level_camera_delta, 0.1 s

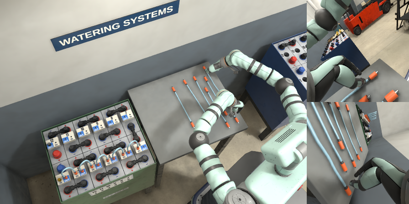R 356 1495 945, -23 90 37, -91 -6 -42, 4, tips 13 27 105, 13 52 105, 5 36 62. L 484 1488 671, 5 98 -18, -91 -3 -41, 4, tips 12 -27 105, 13 -52 106, 6 -36 62. Base. Camera 2394, 2 90 44, 100 -2 0

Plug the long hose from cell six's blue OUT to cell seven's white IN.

R504506508502500500499t500500500i501499500m500500500 L504505505500501500499t501500500i500500500m500500500 B500500500
